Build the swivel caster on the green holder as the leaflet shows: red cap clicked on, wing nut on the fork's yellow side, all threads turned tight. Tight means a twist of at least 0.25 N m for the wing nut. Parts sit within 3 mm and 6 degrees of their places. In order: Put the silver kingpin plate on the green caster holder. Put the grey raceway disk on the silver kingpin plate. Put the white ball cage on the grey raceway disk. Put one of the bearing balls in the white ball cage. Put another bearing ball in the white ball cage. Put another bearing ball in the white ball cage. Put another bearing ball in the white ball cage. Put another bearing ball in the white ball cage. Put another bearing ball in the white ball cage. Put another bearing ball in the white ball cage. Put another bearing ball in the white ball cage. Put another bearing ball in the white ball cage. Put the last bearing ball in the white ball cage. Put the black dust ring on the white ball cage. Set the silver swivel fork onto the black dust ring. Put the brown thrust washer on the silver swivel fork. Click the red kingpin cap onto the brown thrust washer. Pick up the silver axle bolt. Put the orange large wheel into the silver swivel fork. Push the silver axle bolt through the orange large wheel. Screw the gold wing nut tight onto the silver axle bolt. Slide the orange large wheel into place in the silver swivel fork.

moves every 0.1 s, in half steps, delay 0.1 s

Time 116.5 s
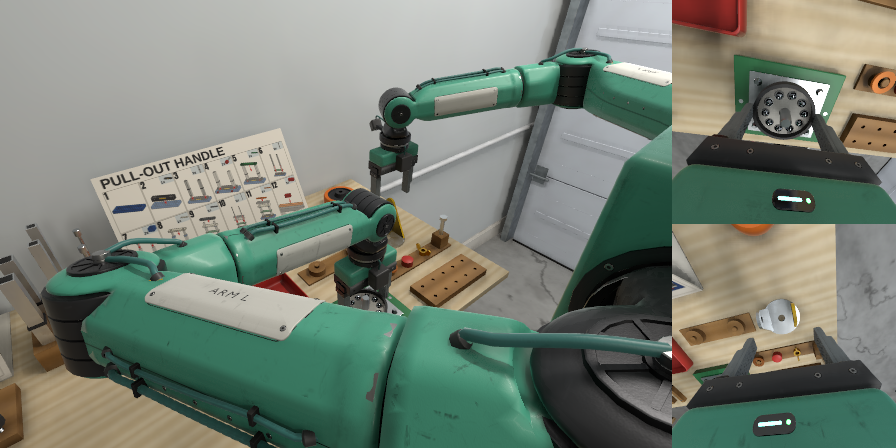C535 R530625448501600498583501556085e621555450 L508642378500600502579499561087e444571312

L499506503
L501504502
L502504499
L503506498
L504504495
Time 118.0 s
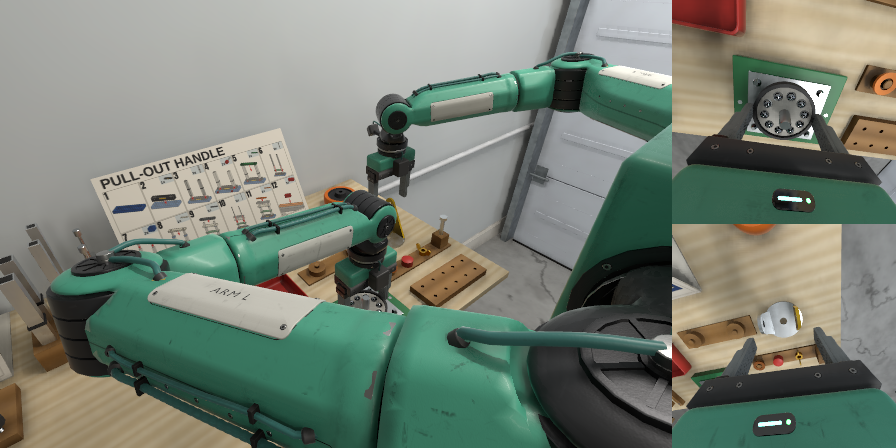C535 R528630448501600497583501556085e619557450 L508643378500600501579500561087e445571313

R499556498 L493454493
R501554497 L484456487500500500490
R501546497 L467464476
R501538497e491514497 L450470466500500500485
R500520500 L433474454
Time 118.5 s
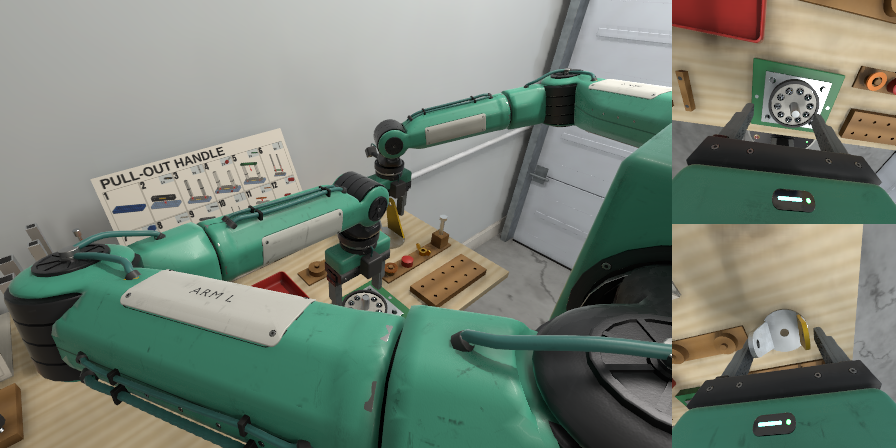C535 R528644448501600497583501556085e617564449 L502633375500600501579500561076e442566308

R500504500501500502460 L421476445500500500484e469472412
R501498497501500502460 L415478442
R502498499500500500460 L413476443500500500485
R502498499500500500490 L414476440
R502498499500500500490 L412476441498500501488
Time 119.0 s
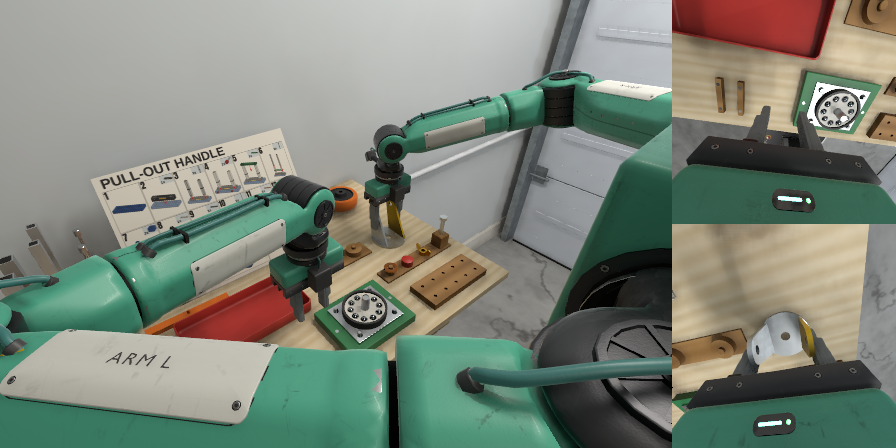C535 R528645448500600498583501556063e617565449 L478626359500600501579499561040e434559279

R502498499500500500490 L416476444
L416474444e501478412
L416474444e505480415
L424476448e507482425
L441482460
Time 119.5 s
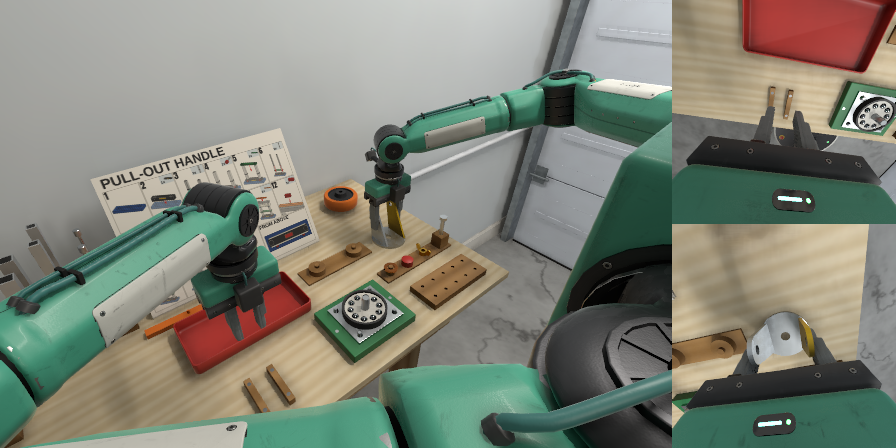C535 R528645448500600498583501556063e617564449 L458620346500600501579499561028e434555259

L463486474
L482492488
hold
hold
hold
L502498499
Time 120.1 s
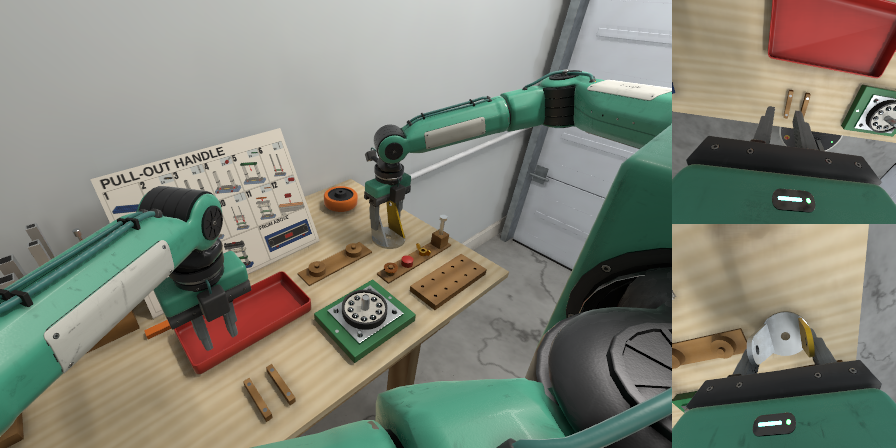C535 R528645448500600498583501556063e617565449 L451618341500600500579500561028e435553250

R502494499
R501480497
R500462493
R495446479
R493436461
R488428443500498500500
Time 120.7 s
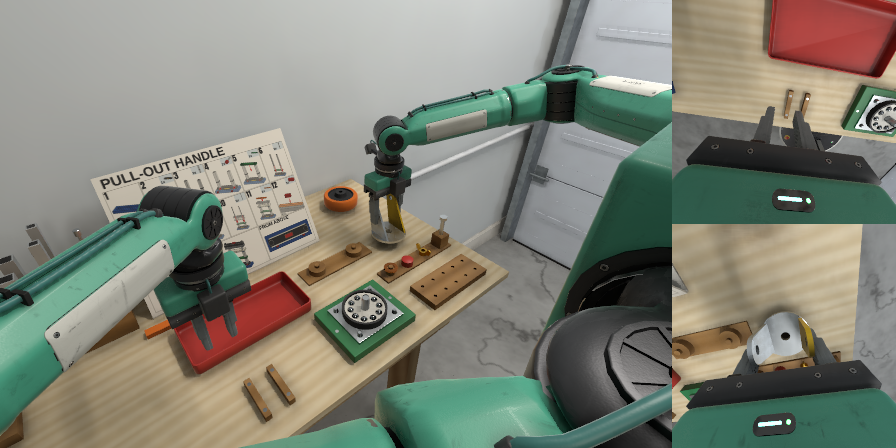C535 R527636444500600498583501556063e617561449 L451618341500600500579500561028e435553250

R483426429e473466499 L502498499
R478434418500498500500e466468496
R478448411e458478495
R477466402500498500500e453490491
R476484398500498500500e443498488
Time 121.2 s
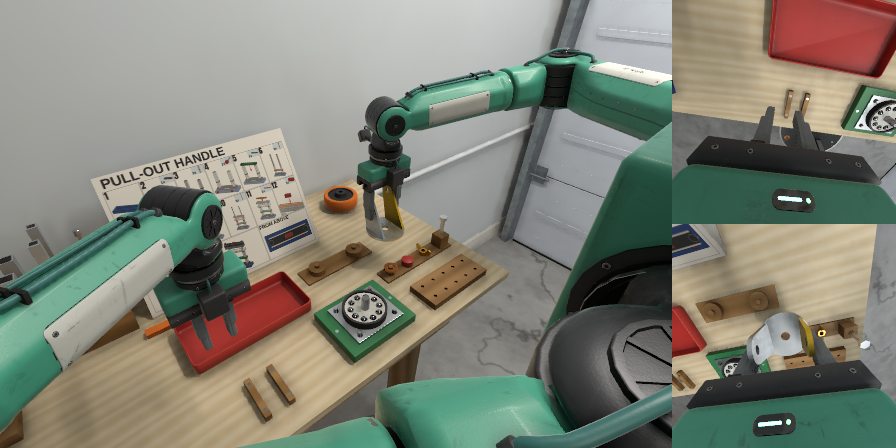C535 R521623422501600498582500558063e609555449 L451619341500600500579500561028e435553250

R472490398e439496485
R475500396500498500500
R474500397500496500500
R475504399
R478508399498498501500
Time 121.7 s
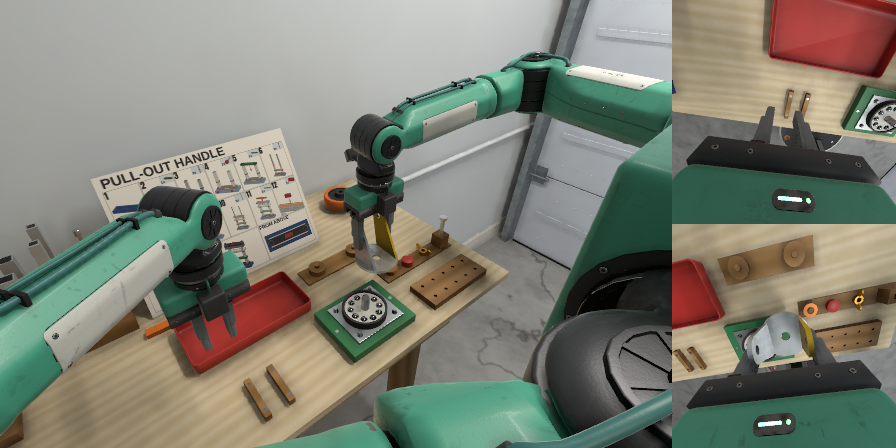C535 R514622398501600498581500559063e595555445 L451618341500600500579500561028e435553250

R479510408
R484508431e448510473
R490506453500498500500e462502480
R497500478
R502496492
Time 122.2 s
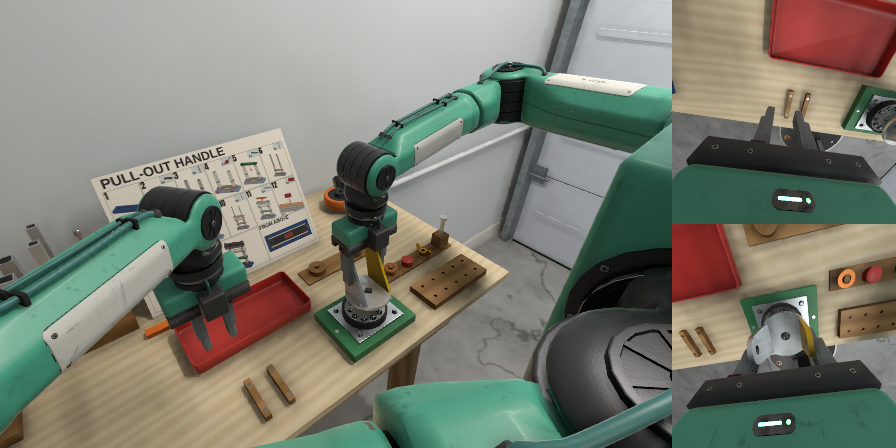C535 R509626379501600498580500560063e581558438 L451618341500600500579500561028e435553250

hold
hold
hold
R501498502
R499500503
R499502503498500501500
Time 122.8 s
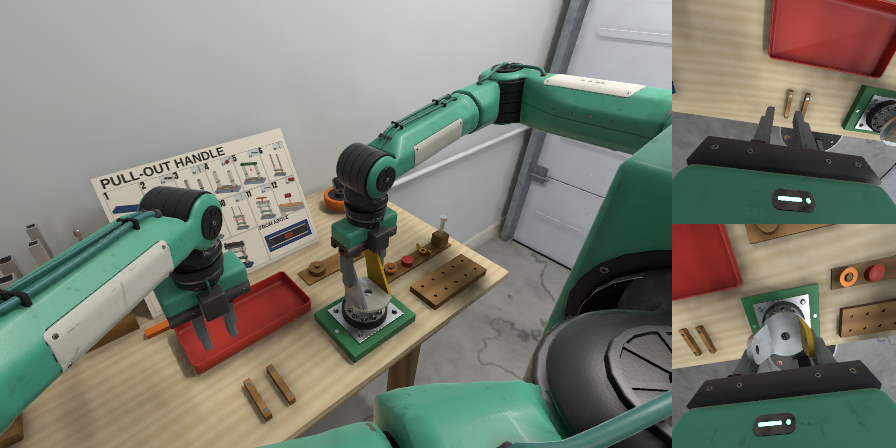C535 R509626379501600498580501560063e580558438 L451618341500600500579500561028e435553250

R499504503
R499504503
R498504501
R500504500
R502506499499500498500
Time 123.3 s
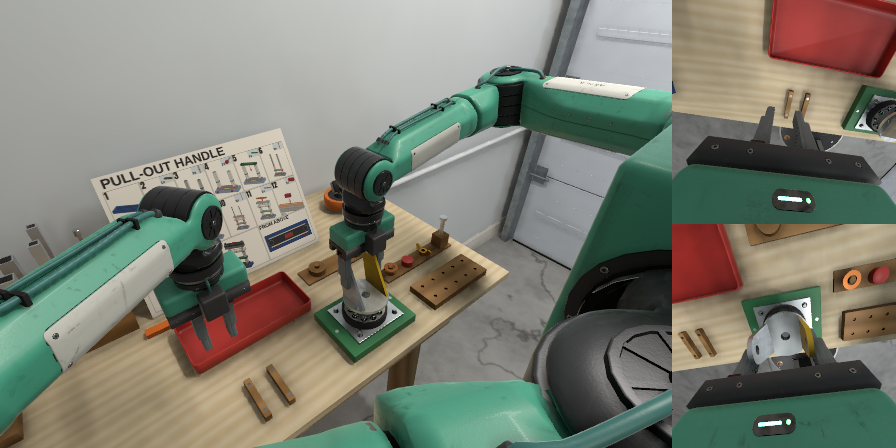C535 R508628380500600497580501560063e580559438 L451618341500600500579500561028e435553250

R504506499
R503506501
R503506501
R502506499
R503506498
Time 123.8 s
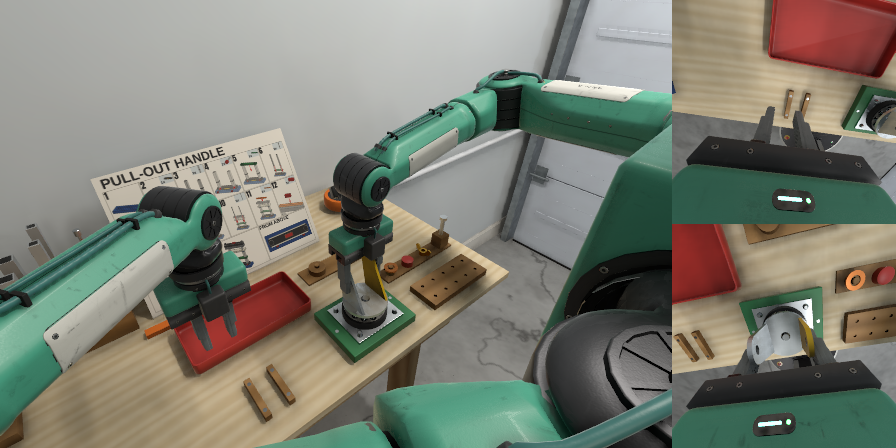C535 R508631380501600497580501560063e580561437 L451618341500600500579500561028e435553250

R503504501
R503504501
R503504501
R503502498
R502498499
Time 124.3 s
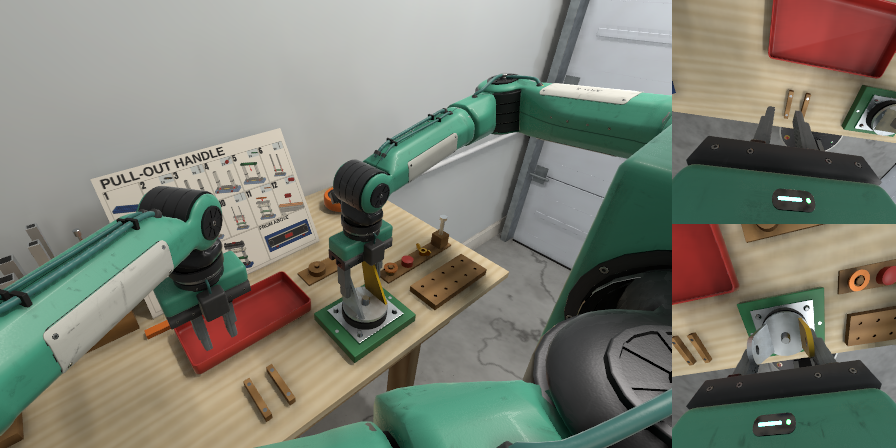C535 R508634380501600497580501560063e580563437 L451618341500600500579500561028e435553250

hold
hold
hold
R503500501501500502517
hold
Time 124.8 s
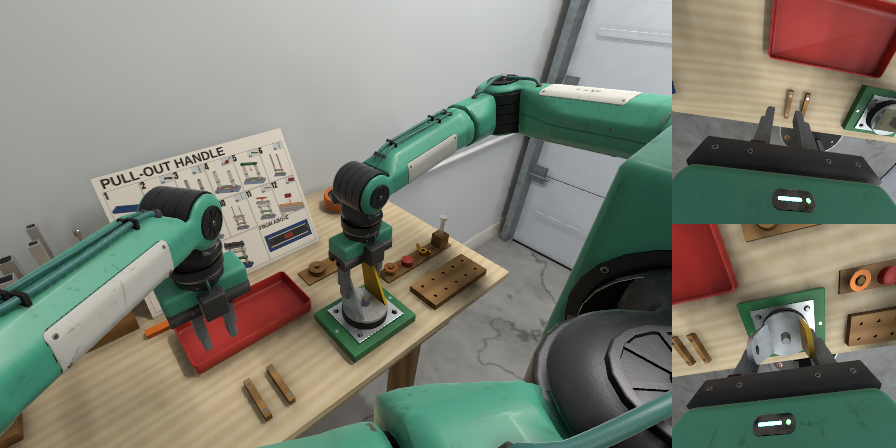C535 R508634380501600497580501560064e580563437 L451618341500600500579500561028e435553250

hold
hold
R503496498
R503478498
R503456498
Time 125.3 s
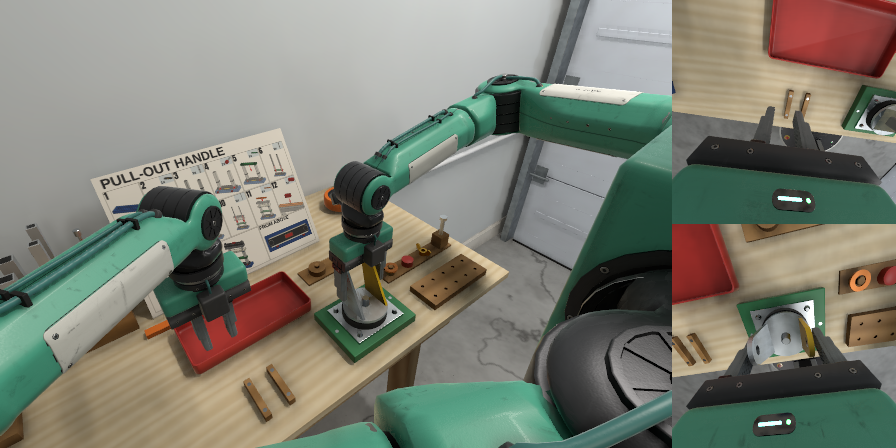C535 R508633380501600497580501560080e580562437 L451618341500600500579500561028e435553250

R503432501e501458504
R504418499
R506426501500496500500
R507450503499492498496
R508476509499486498500
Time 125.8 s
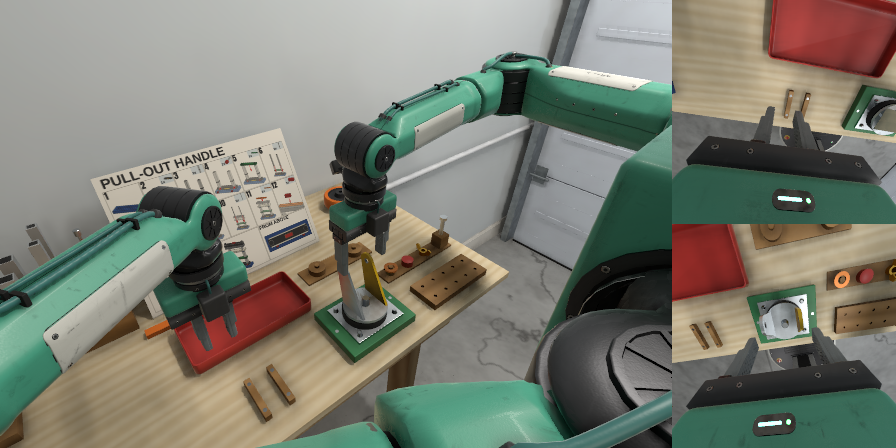C535 R509617380500600497579501562080e580554438 L451618341500600500579500561028e435553250

R510490515500480500494
R513500520501472502500
R517502522500466500495
R520504525500462500500
R520502525500462500495
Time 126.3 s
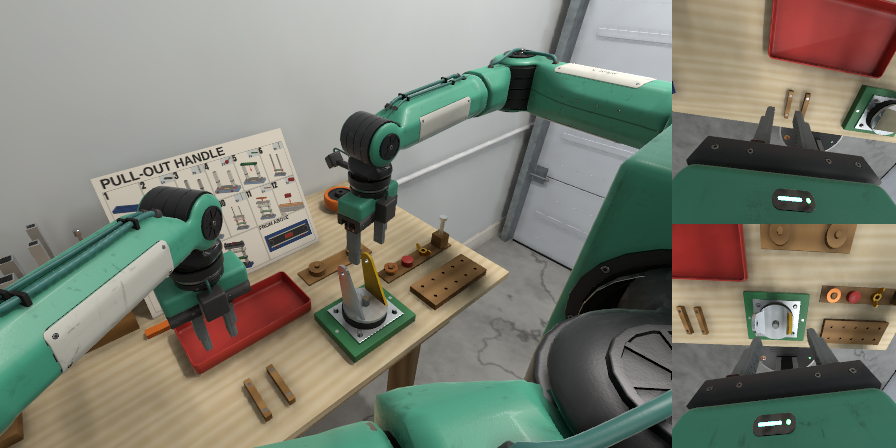C535 R511615385501600497562502579066e584553440 L451618341500600500579500561028e435553250

R520502525500462500500
R520502525500462500496
R518500526500462500500e524492510
R520498525500462500496
R520498525500462500500
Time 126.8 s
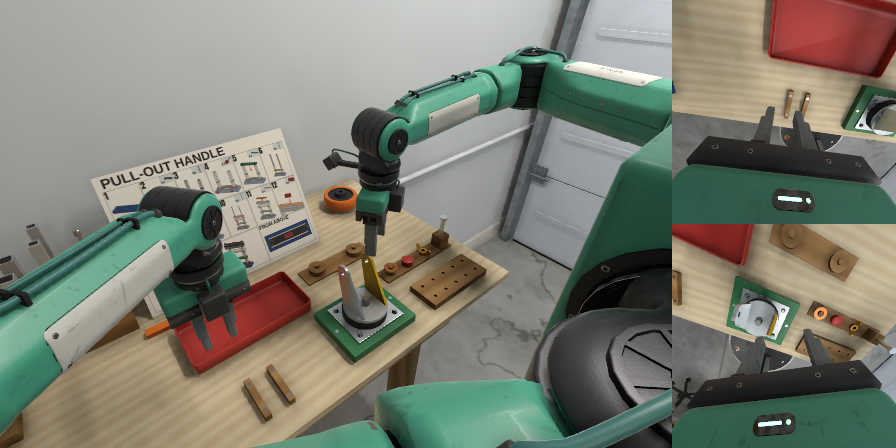C535 R516616392501600497530502595053e591552443 L451618341500600500579500561028e435553250

R520500525500462500496
R518498526500464500500
R520498525500464500495
R520504525500462500500
R520514525500462500500
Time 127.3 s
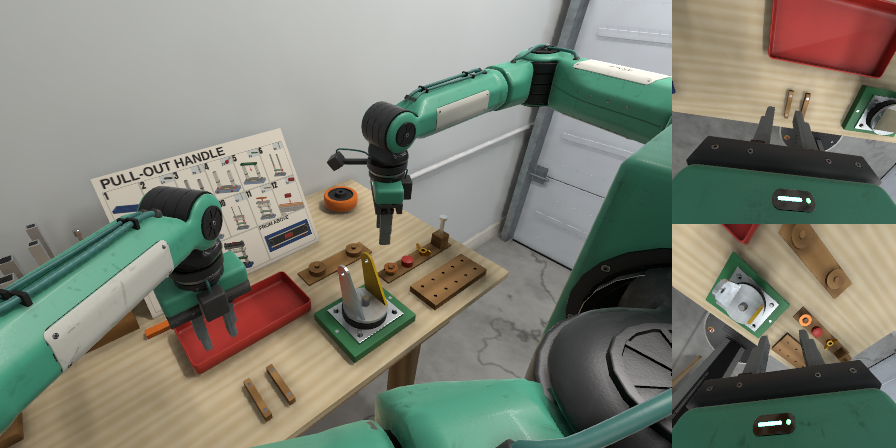C535 R520616399501600497496503600044e598552446 L451618341500600500579500561028e435553250

R518528526500462500500
R518538526501462502500
R518552526501462502500
R519564528500462500497e522524504
R518574526500462500497
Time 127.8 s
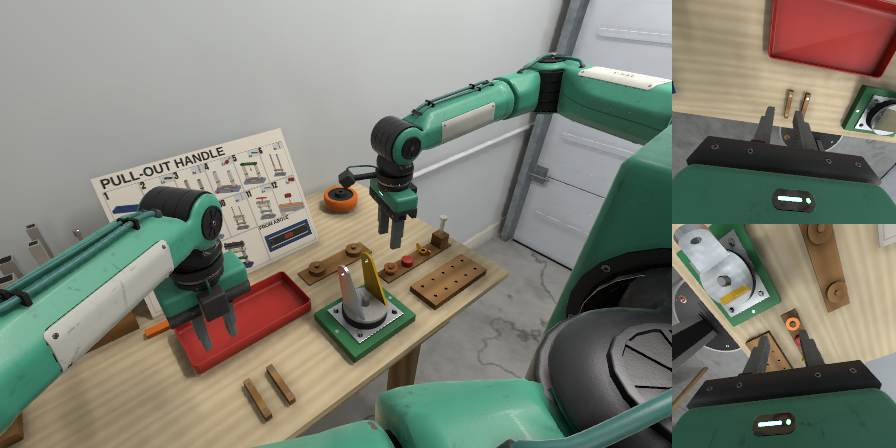C535 R525627405501600498462502592043e605556448 L451618341500600500579500561028e435553250

R517574525500466500500
R514560517500474500500
R511540512501482502500
R506520506501490502500
hold
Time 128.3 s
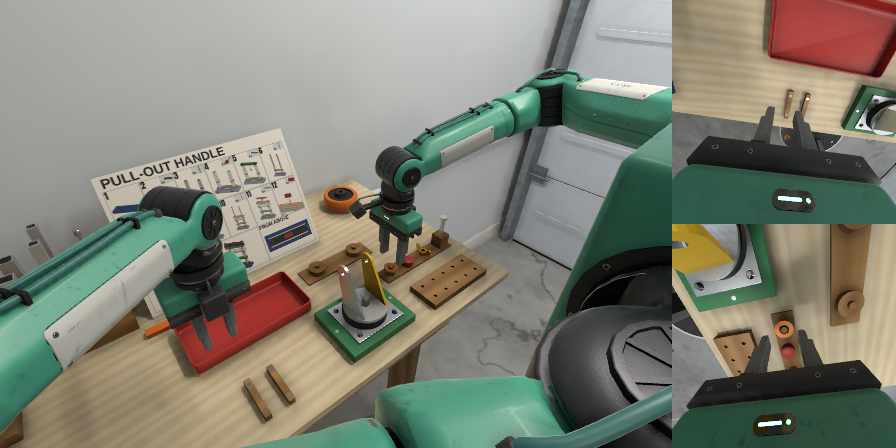C535 R528642410501600498440502580041e609563448 L451618341500600500579500561028e435553250

hold
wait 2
R500514500
R499530498
R499536498
R502532499
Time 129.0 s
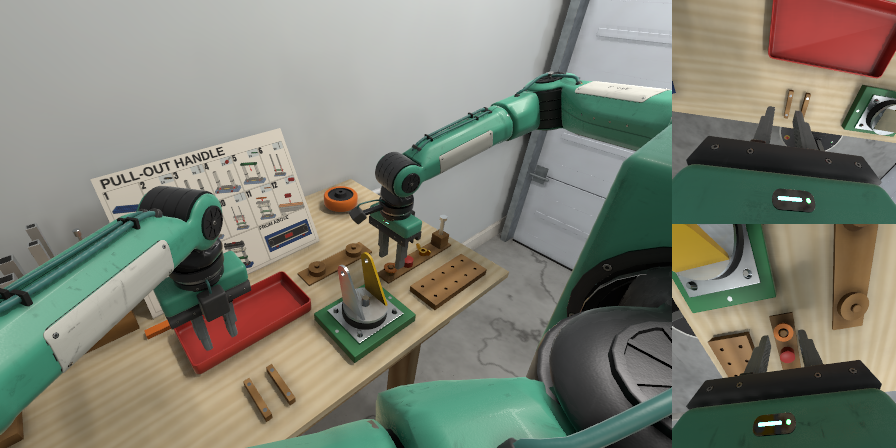C535 R527646410500600498440502580041e609566447 L451618341500600500579500561028e435553250

R502520499
hold
hold
R503498501500500500460
hold
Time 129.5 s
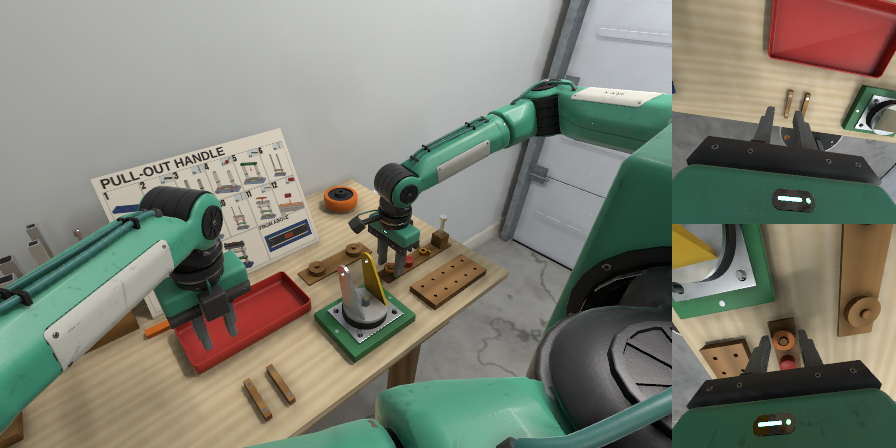C535 R527650410500600498440502580041e608568447 L451618341500600500579500561028e435553250

hold
hold
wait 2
R502476499
R502452499e502468506
R503422498
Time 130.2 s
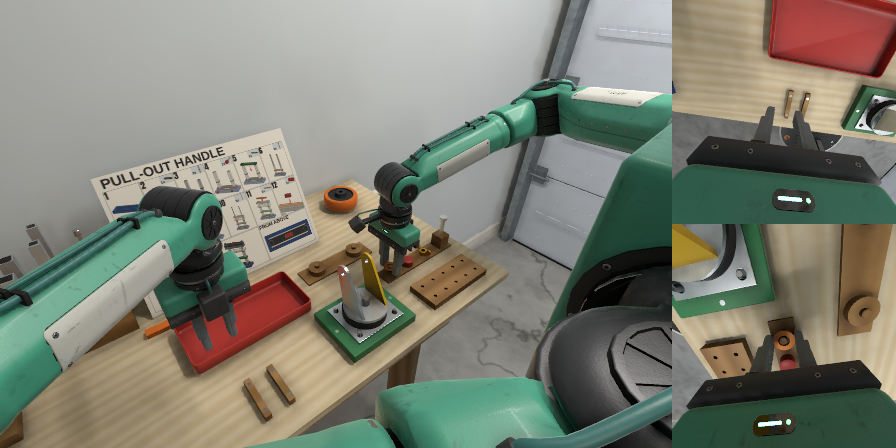C535 R527649410501600498440502580031e608568447 L451618341500600500579500561028e435553250

R503400498
R502388496
R501388494
R496396483e491448501
R490412471e478454496
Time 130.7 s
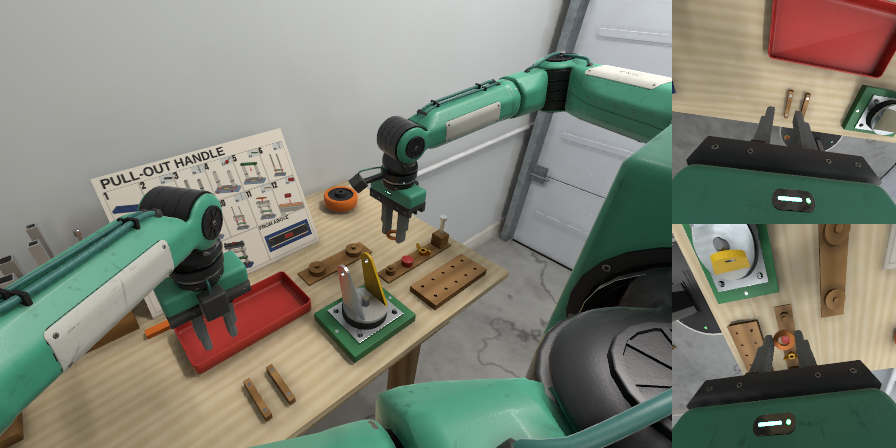C535 R527624410500600498440502580031e610555449 L451618341500600500579500561028e435553250

R480434453e460466491
R472454437e444476485
R462474419e428486479
R457492408e416500472
R459512412e419510470
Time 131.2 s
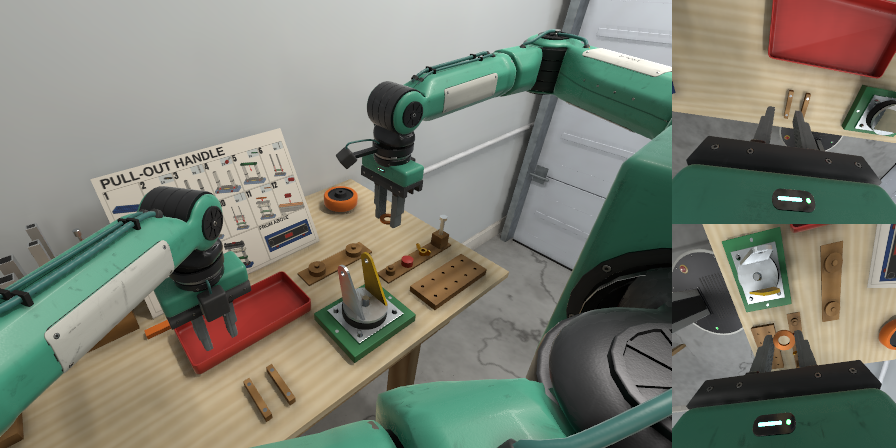C535 R520608397501600498440502580031e598546446 L451618341500600500579500561028e435553250

R466532424e428516469
R473552443e444532475
R480568460e460540481
R490588478
R496596491
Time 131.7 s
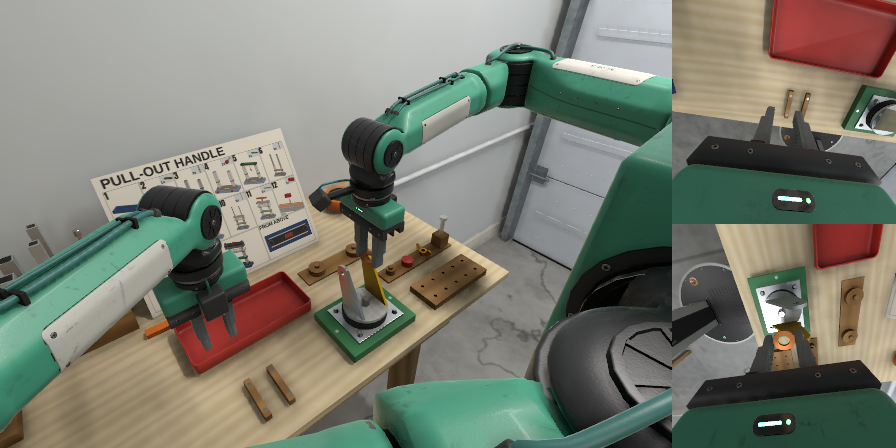C535 R511621378501600498440503580031e580554438 L451618341500600500579500561028e435554250

R502578499
R503556501
R503526501
R502506499
hold
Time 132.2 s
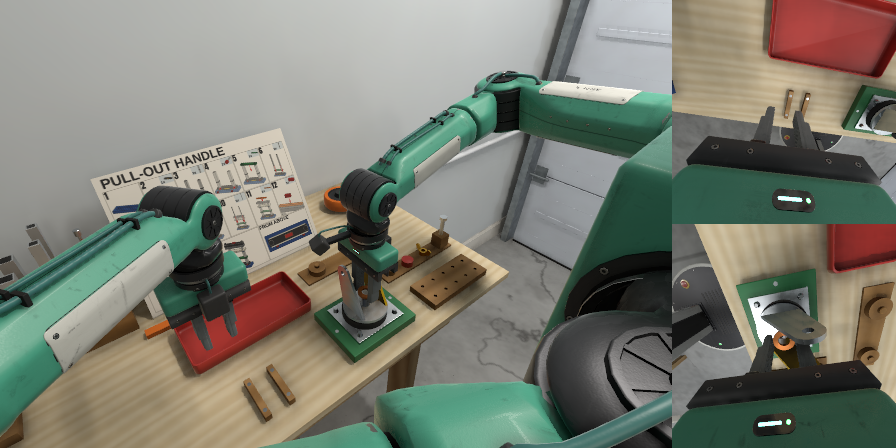C535 R511636377501600497440503580031e579562437 L451618341500600500579500561028e435554250

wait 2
R503500501
R503504498
R503508498
R502510496
R502510499
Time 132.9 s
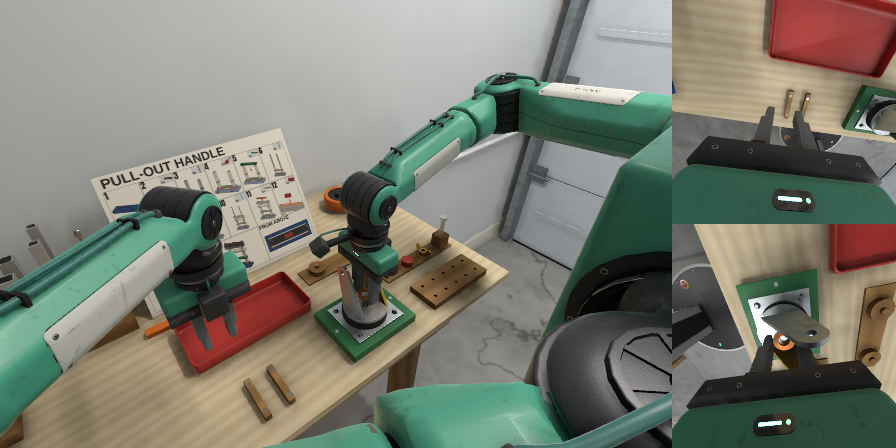C535 R511637377501600497440503580031e579563437 L451618341500600500579500561028e435554250

R502510499
R502508499
R502508499
R503506501
R503504501
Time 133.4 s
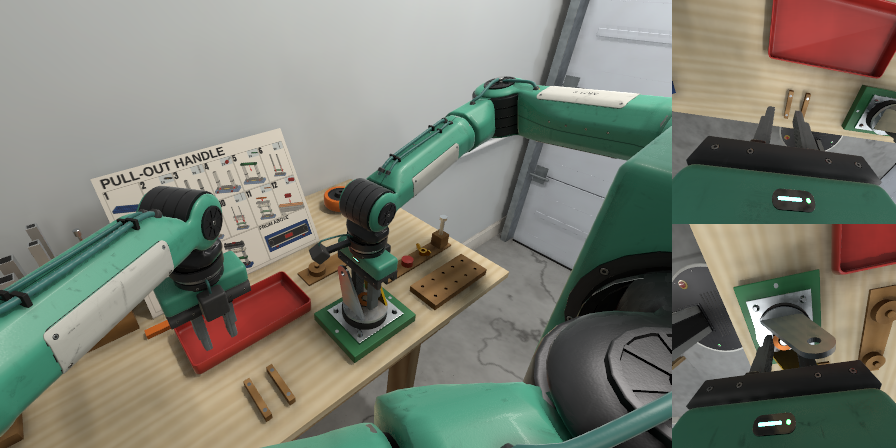C535 R511640377501600497440503580031e579564436 L451618341500600500579500561028e435554250

hold
hold
hold
R502498499501500502510
R502498499501500502508
hold
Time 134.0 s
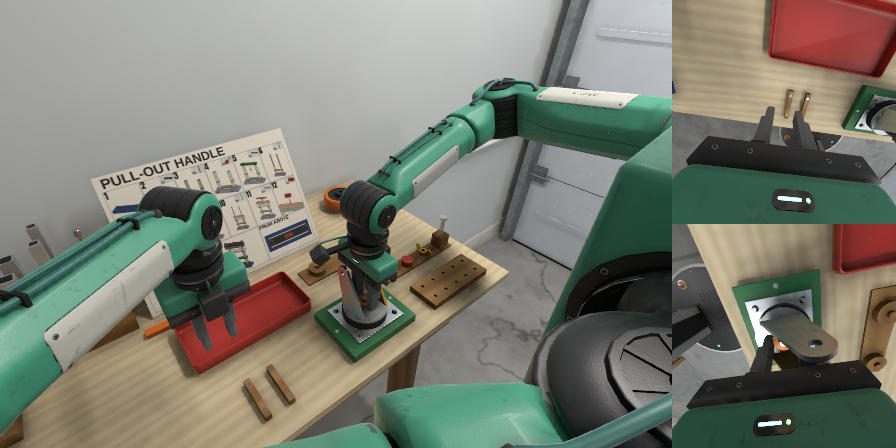C535 R511641377500600498440502580041e579565436 L451618341500600500579500561028e435554250

hold
R504488499
R504470499
R503446501
R502422499e502452506
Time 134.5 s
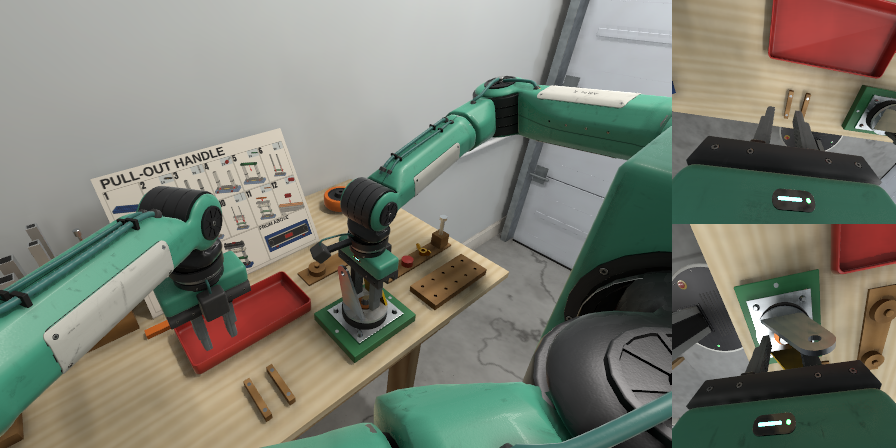C535 R511637377500600498440502580039e579562437 L451618341500600500579500561028e435554250

R503410498
R504412499
R508432504499500498500
R512454514
R521478527
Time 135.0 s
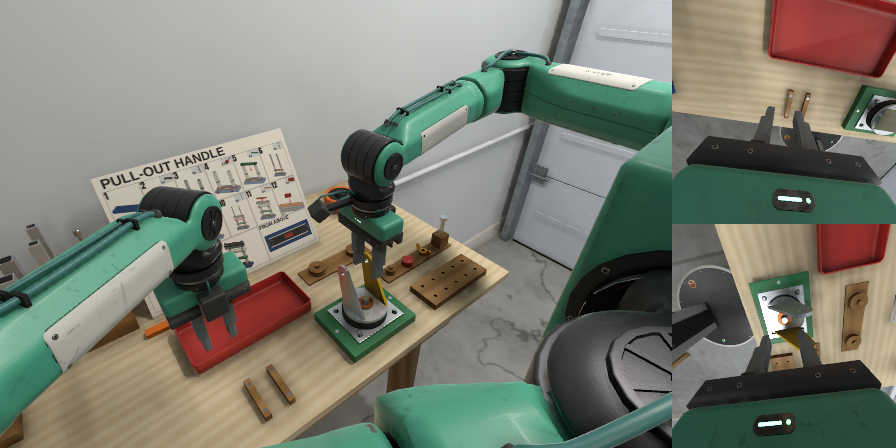C535 R511618377500600498440502580039e580552438 L451618341500600500579500561028e435553250

R530494545
R543504563
R553510578e581502534
R558512586500498500503e589500531
R558514589e592502529
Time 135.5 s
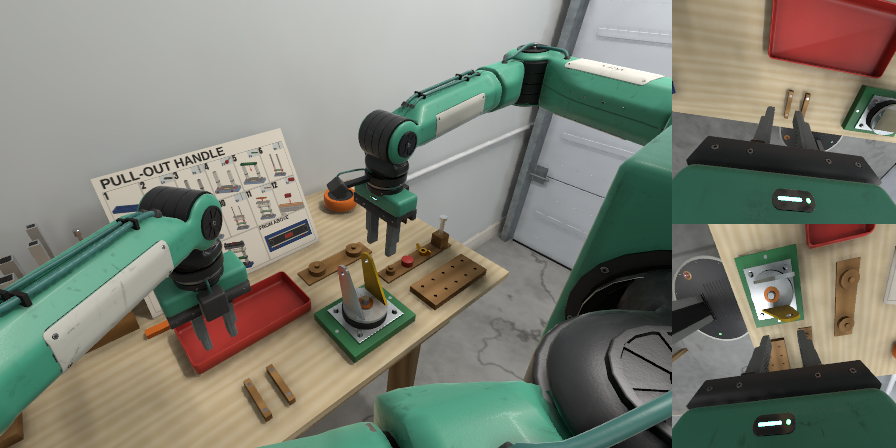C535 R519616391500600497440502580039e594551444 L451618341500600500579500561028e435553250

R557520584e584510520
R554528579e578514515
R547542570e564520509
R536554557
R528568541
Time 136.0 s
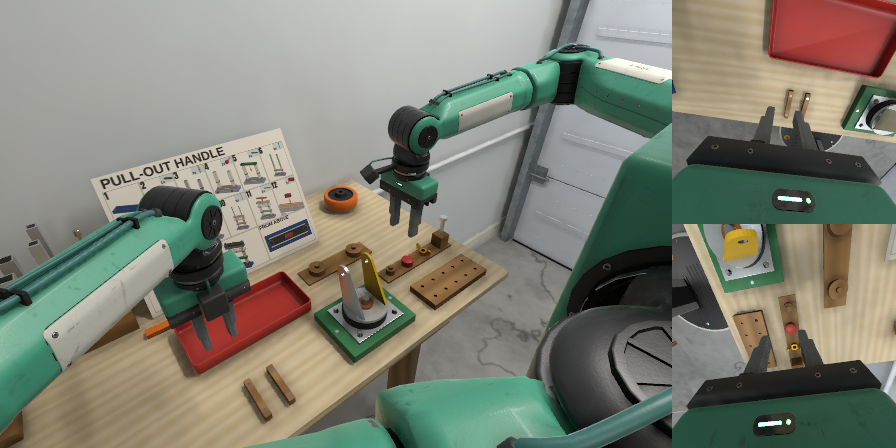C535 R534625413500600497439502579042e619555450 L451618341500600500579500561028e435553250

R518578526
R510574515
R504554507
R503532501
R503514498
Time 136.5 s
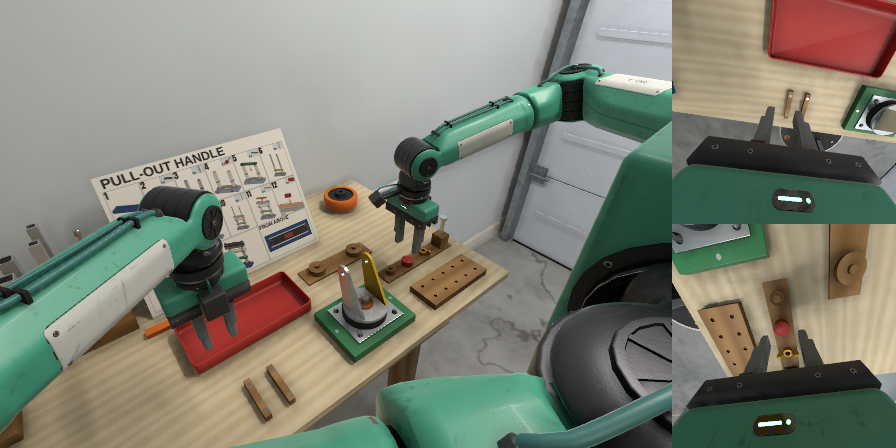C535 R537642419500600497439502579042e621562450 L451618341500600500579500561028e435553250

hold
hold
hold
hold
R503514498500498500500
R506532494e494512499
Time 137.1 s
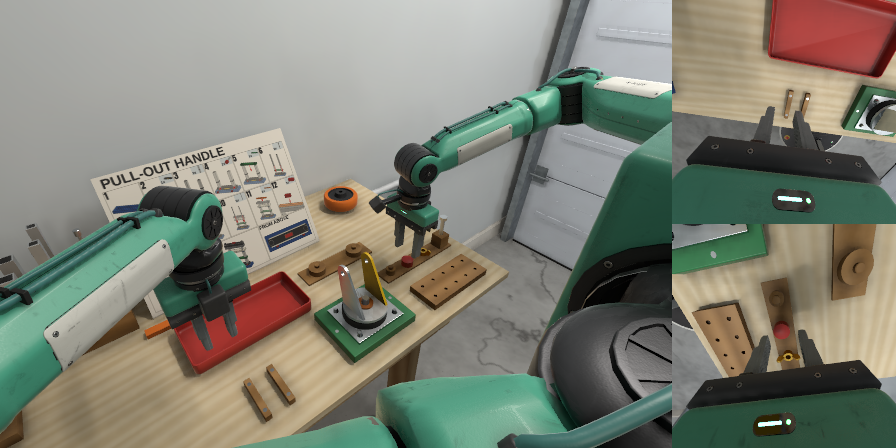C535 R538644418500600498439502579042e621563449 L451618341500600500579500561028e435553250

R506540494e494514499
R503534498
R502520499
hold
hold
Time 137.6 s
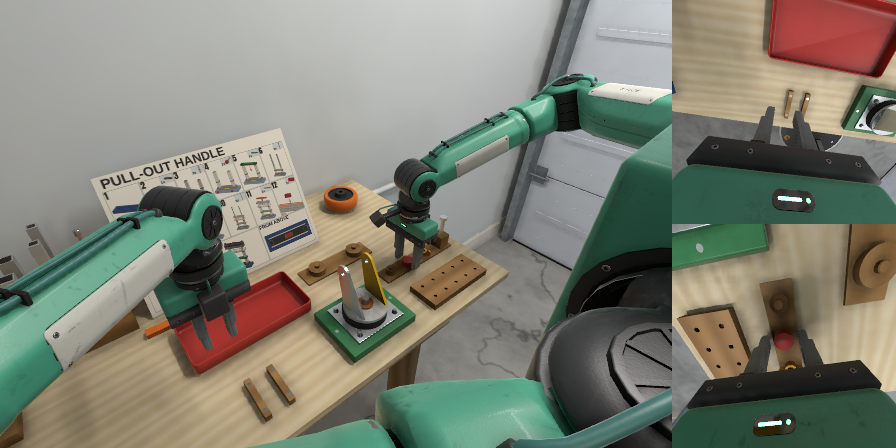C535 R538652417501600497439502579042e620567449 L451618341500600500579500561028e435553250

R503498501500500500460
R503500501500500500460
R502500499500500500471
R502498499
hold
hold
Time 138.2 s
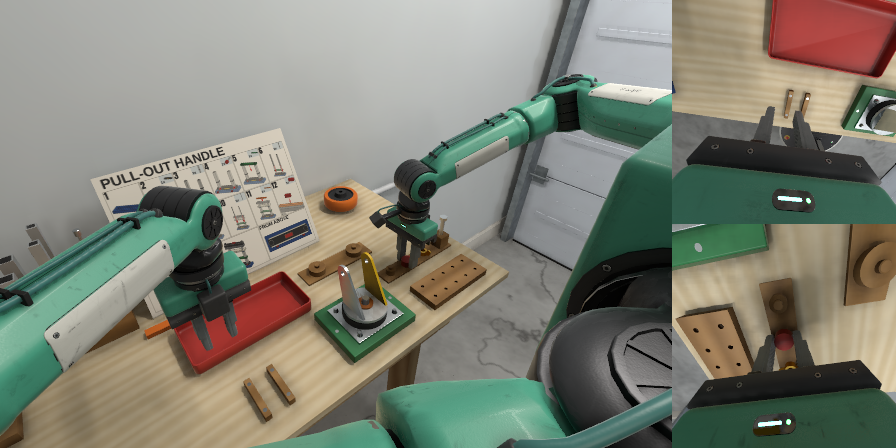C535 R538652418501600497438502579027e620567449 L451618341500600500579500561028e435553250

R502478499
R502454499
R502424499
R503404498
R503390498e512442507
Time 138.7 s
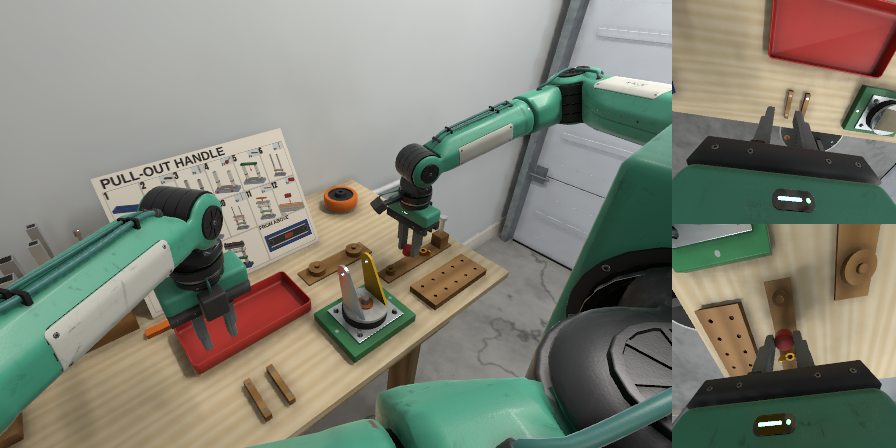C535 R538641418500600498438502579027e621563450 L451618341500600500579500561028e435553250

R502388496
R498390494
R495396486
R488408475
R479428461500500500500e466462496
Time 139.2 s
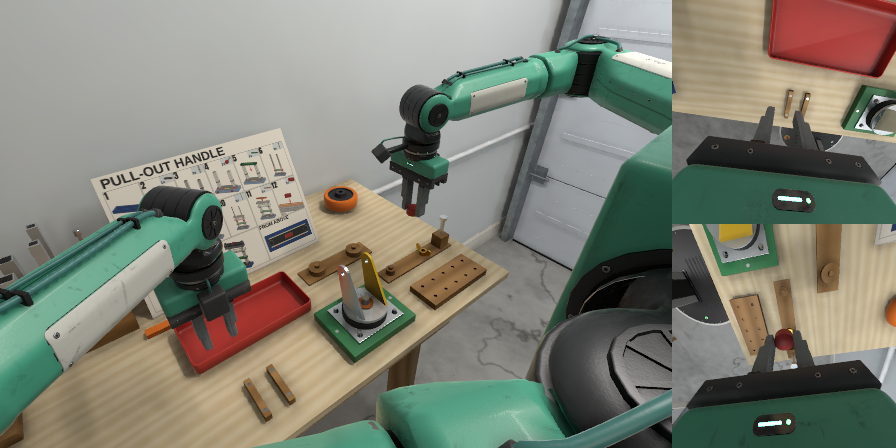C535 R537612416500600498438502579027e623549450 L451618341500600500579500561028e435553250

R466448446e444468492
R456464431e423478487
R447480418e411490483
R441492409e405492477
R443504408
